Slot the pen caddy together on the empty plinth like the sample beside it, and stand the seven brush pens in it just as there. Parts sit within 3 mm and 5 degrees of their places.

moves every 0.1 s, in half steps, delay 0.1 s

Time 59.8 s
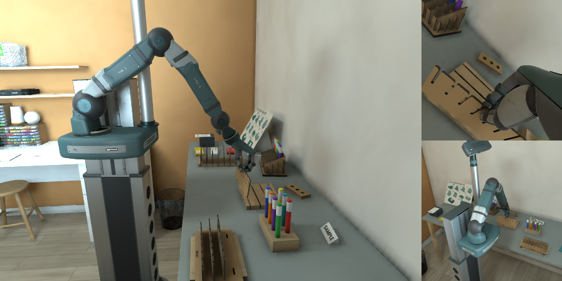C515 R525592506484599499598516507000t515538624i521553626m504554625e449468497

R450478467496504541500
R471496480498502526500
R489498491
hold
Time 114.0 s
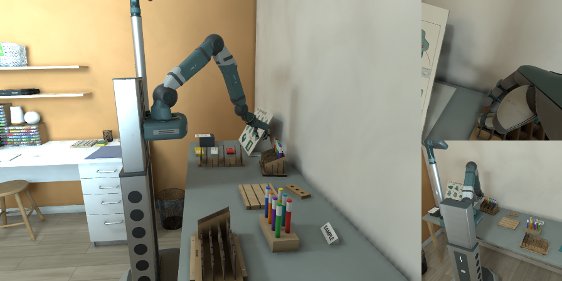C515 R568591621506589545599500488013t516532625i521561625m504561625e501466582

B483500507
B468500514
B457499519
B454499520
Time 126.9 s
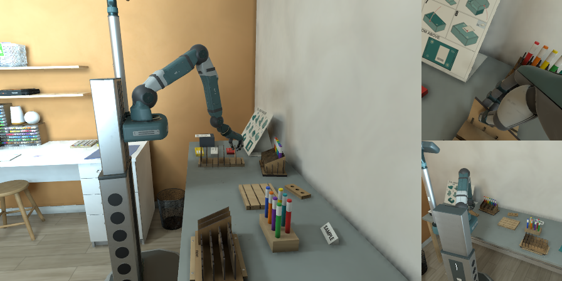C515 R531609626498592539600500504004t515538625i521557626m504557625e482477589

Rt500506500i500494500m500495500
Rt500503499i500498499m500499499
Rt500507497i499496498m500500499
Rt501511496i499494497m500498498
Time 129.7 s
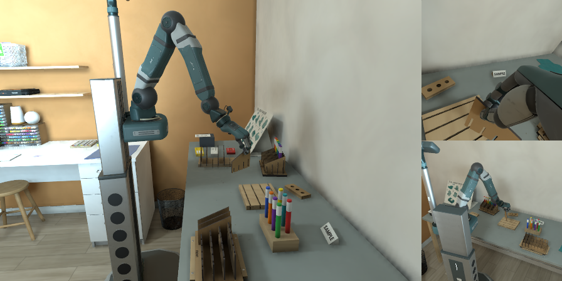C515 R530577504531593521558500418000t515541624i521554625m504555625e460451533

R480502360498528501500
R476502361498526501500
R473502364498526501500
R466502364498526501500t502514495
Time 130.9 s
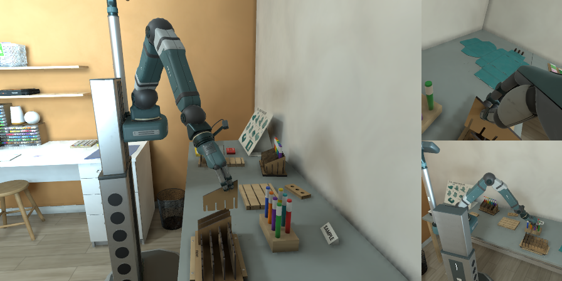C515 R505580426536593503509499400000t515540624i521554625m504555625e452464501

R483536478498504501500
hold
hold
hold
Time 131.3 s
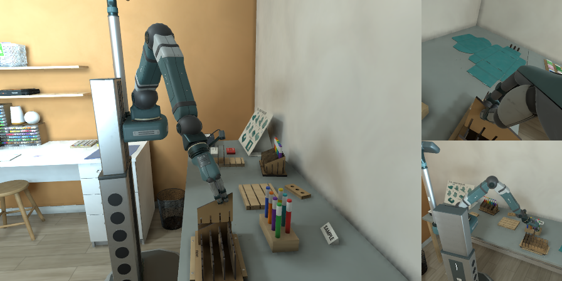C515 R503585423536593501507499400000t515540624i521554625m504555625e452468498

R498514501493498498500
R496528501487496498500
R498538501
R500546500496500499500
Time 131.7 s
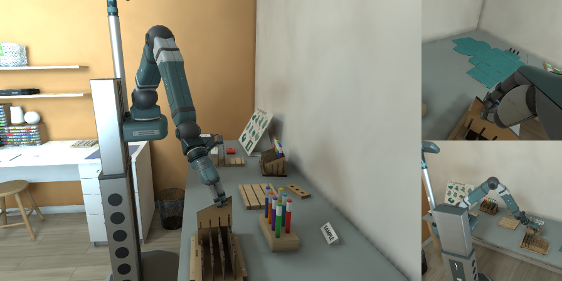C515 R502590423537593497509493401000t515540624i521554625m504555625e453471496

R500548500
R500546500500500500500
R500546500
R500546500
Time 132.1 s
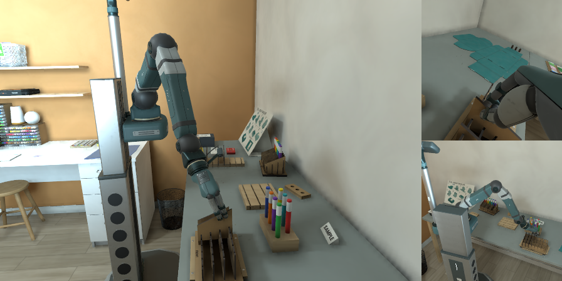C515 R502600423538593496509492401000t515540624i521554625m504555625e456478491

R500542500
R498534501
R498518501
hold
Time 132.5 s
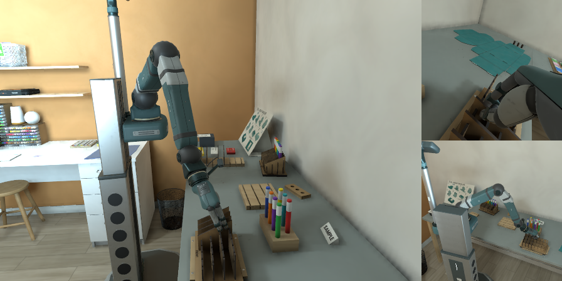C515 R502607423538593496509492401000t515540624i521554625m504554625e457484488

hold
hold
R500498500t501507498i500495498m500498499
Rt499500500i500499500m500499500
R500498500t500498500i500502500m500502500
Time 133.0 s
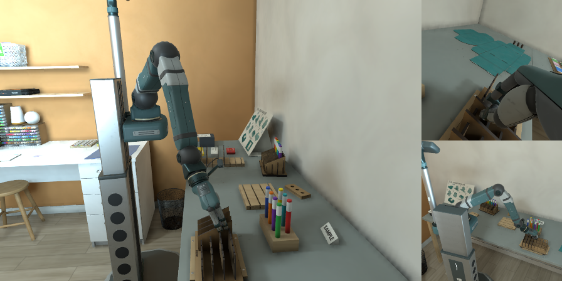C515 R502607423538593496509492401000t515540624i521555626m504555625e457484488

Rt500496500i500504500m500504500
hold
hold
R500468500t500495500i500505500m500505500
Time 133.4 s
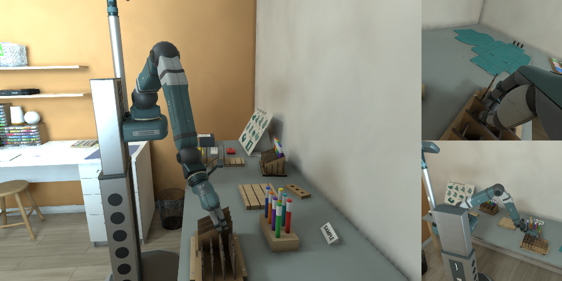C515 R502607423538593496509492401007t515536624i521559626m504558625e457484488

R503436503i500504500
R515412522500496500500t500496500
R531406547500490500500
R548432575501484502500
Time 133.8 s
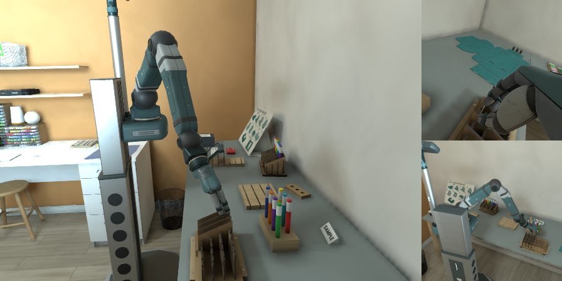C515 R505590428538592497512492401016t515531624i521563626m504563625e455470497

R562466598503478501500
R566490612503476501500
R562498619503476501500
R555500623501476502500
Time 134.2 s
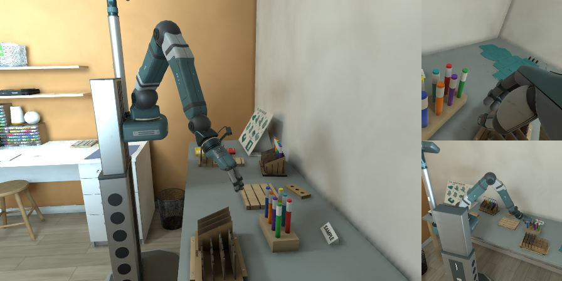C515 R518585451536593504529493404016t515531624i521563626m504563625e459463508

R550502629501474502500
R545502631501474502500
R536502631503474501500
R529500633503474501500
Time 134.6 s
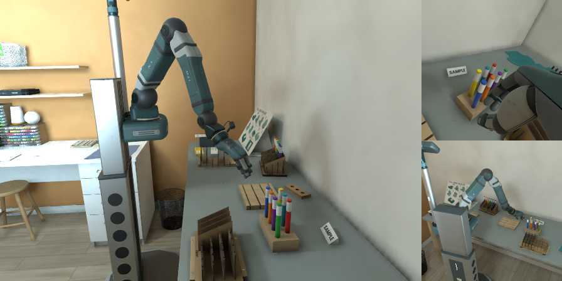C515 R527586479533594511547494412016t515531624i521563626m504563625e464459519

R521500636503472501500
R513502638501472502500
R507502638500472500500
R505500639503470501500
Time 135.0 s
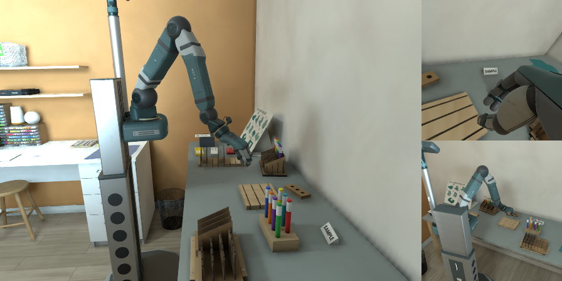C515 R529586507530594518564494424016t515531624i521563626m504563625e467456531

R503502639501468502500
R505502639501466502500
R505502639501466502500
R506500641501466502500
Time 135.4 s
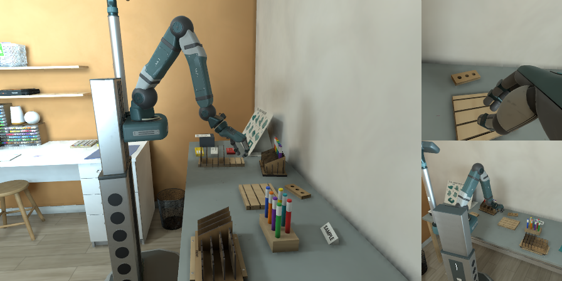C515 R529586536523594524581495442016t515531624i521563626m504563625e468454543

R504500641501464504500
R504500641501464502500
R502500642501464502500
R498500641501464502500
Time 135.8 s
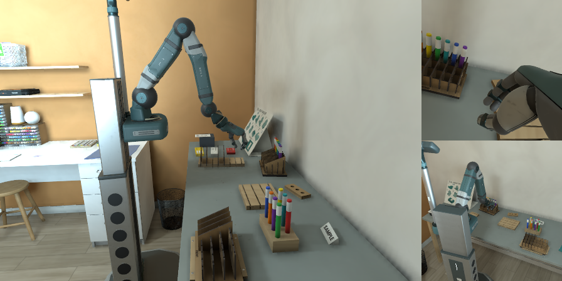C515 R529586565513595529594497466016t515531624i521563626m504563625e469453556

R494500642501464502500
R487502640501464502500
R481502640501466502500
R471500637501466502500
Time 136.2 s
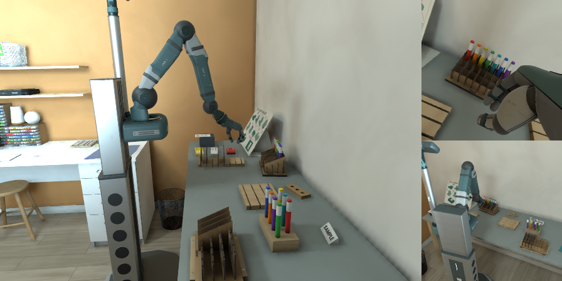C515 R526586594504595530600499492016t515531624i521563626m504563625e468454569

R462502635501466502500
R454514629501466502500
R453530617501470502500
R465550582501480502500
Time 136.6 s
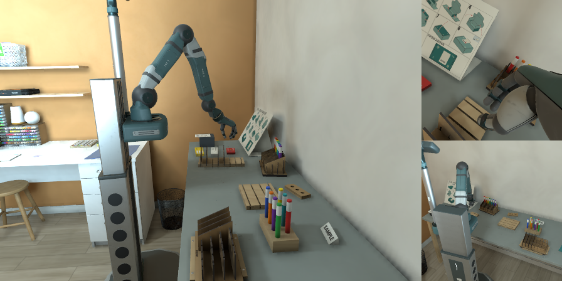C515 R517589620495595529599500516016t515531624i521563626m504563625e466457582

R481560546500488500500
R491542519
hold
hold
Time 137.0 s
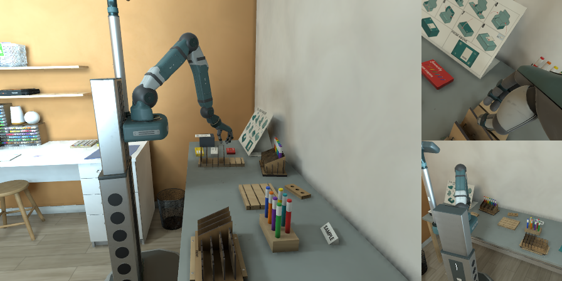C515 R514598626494595529598500521016t515531624i521563626m504563625e471463588

R498500501
R500506500
R501526502
R501546502
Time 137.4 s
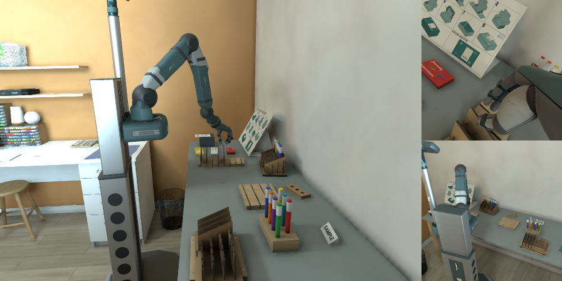C515 R514600626493595529598500521016t515531624i521563626m504563625e472465589

R503552501
R502544499t500506500i500494500m500495500
R499526498
R499510498502502499500t500506500i500494500m500495500
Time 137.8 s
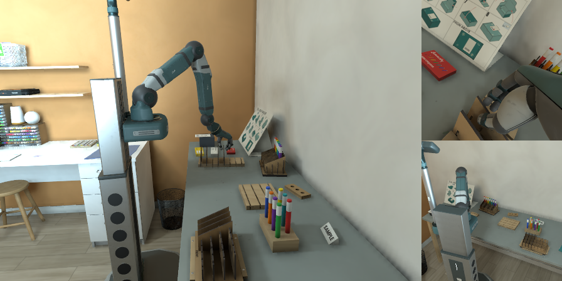C515 R514609626494595529598500521009t515535625i521559626m504559625e477473593

Rt500505500i500493500m500495500
R500500500500500500500t500505500i500494500m500495500
R500500500t500500499i500498499m500495500
Rt500503499i500495499m500499500
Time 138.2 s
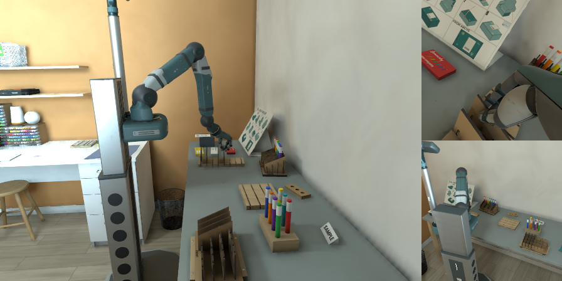C515 R514609626494595530598500521002t515537625i521555627m504554626e478473593

Rt500508498i500493498m500500499
Rt501512497i499490497m500499499
R500494500t501513495i499490496m500498498
R501462497t501516494i499488495m500497498
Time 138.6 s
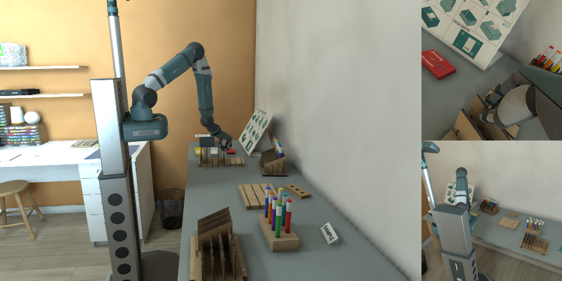C515 R514609626494595530598500521000t516538625i521554627m504552624e477473593

R504426492500502500500
R511396476500506500500i499487495
R519386454500512500500i498489496m500496498
R529404426500520500500
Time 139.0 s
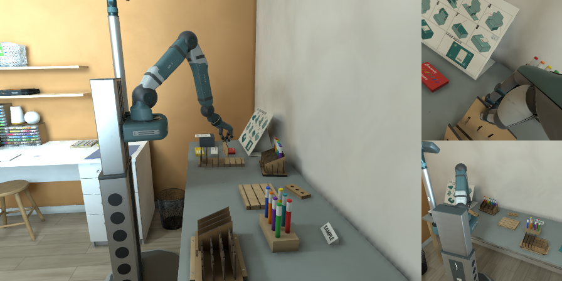C515 R517589621496595530599500516000t514539624i522552626m504554625e466457582

R538428400499526503500
R539456381499530503500
R535480370498532501500
R526494362498534501500
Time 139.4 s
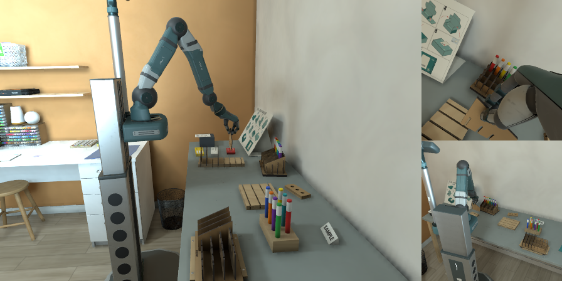C515 R524578597501595530600501494000t514539624i521553626m504554625e459449567

R519500358498536501500
R512502356497536499500
R509500355497536499500t504514495m501495498
R508502355498536501500
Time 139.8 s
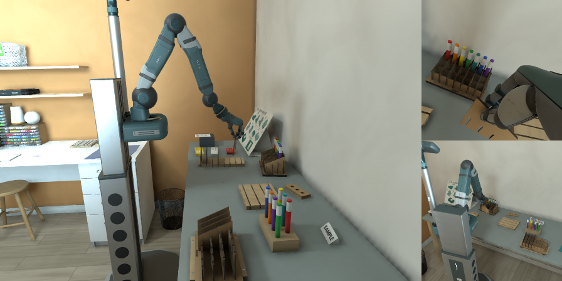C515 R528577568509595529595501468000t514539624i521553626m504554625e459447556

R508502355498536501500
R507502353498536501500
R504502352498536501500
R503502353498534501500
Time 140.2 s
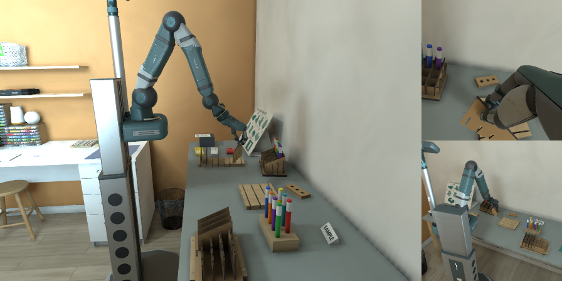C515 R529577538516595525583501444000t515539624i521553626m505554625e459448546

R503502353498534501500
R499502354498532501500
R496502353498530501500
R492502354498530501500
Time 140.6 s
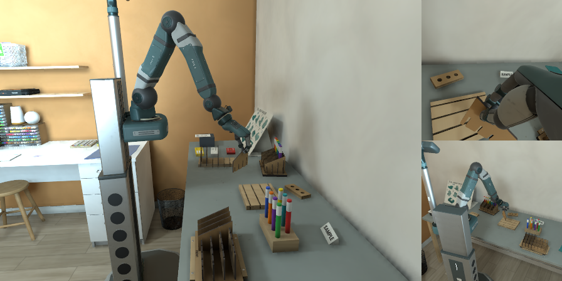C515 R530577508521596521567501426000t515539624i521553626m505554625e459450535

R489502355498528501500
R485502356498528501500
R480502355498528501500
R475502357498526501500
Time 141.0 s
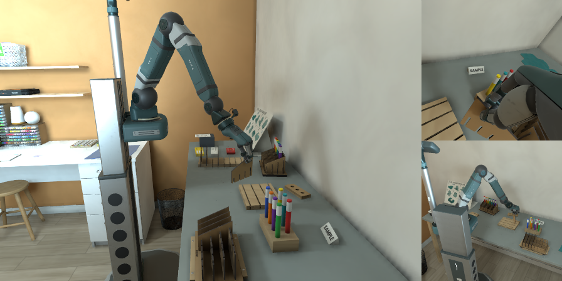C515 R528577478524596516550502413000t515539624i521553626m505554625e459454523

R466502358498524501500i499490496
R457502362498524501500m500495497
R452502364498524501500
R444502367498524501500
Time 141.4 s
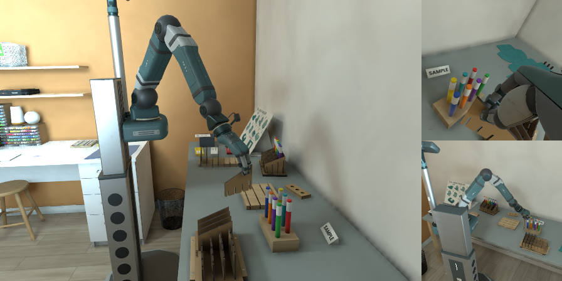C515 R520577449526596511534502406000t515539624i520553626m505553624e457459512

R437504371498524501500
R430508375498524501500
R429514386498522501500
R445534417498516501500
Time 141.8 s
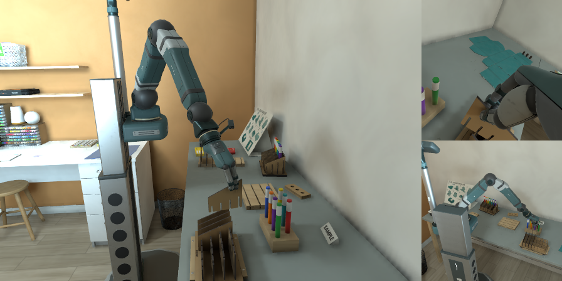C515 R507579423528596507517502401000t515539624i520553626m505553624e452466500

R466550450498510501500
R483538478
hold
hold
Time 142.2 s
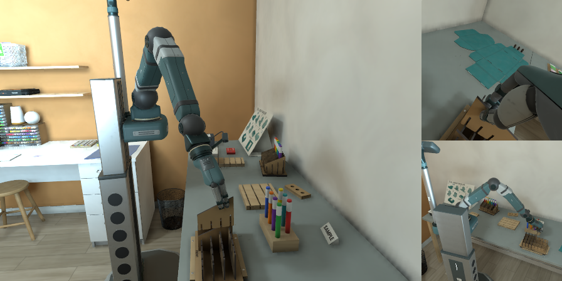C515 R503586416528596505513501401000t515539624i520553626m505553624e452471495

hold
R499486498
R499474498
R498472501
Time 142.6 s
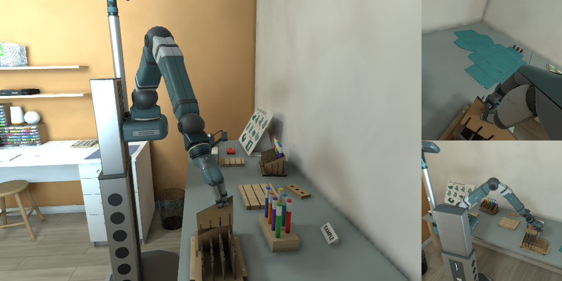C515 R502583416528596505513501401000t515539624i520553626m505553624e451470496

R500476500
R500488500
hold
hold
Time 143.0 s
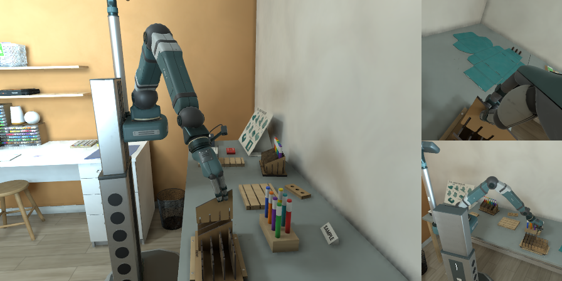C515 R502580416528596505513501401000t515539624i520553626m505553624e451468497

hold
B504500500
B517500500
R503500501500500500500 B532500499
B543500497
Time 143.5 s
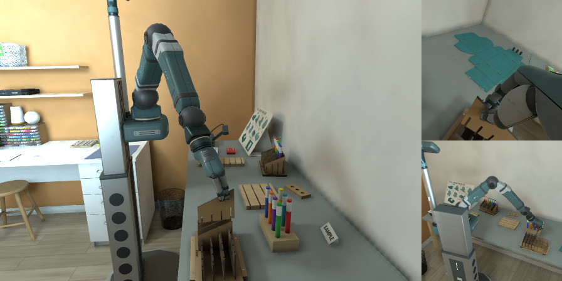C515 R507579418528596505514501401000t515539624i520553626m505553624e458468499

R504500501 B547500496
B541499497
Rt504515495 B527499497
B511500499
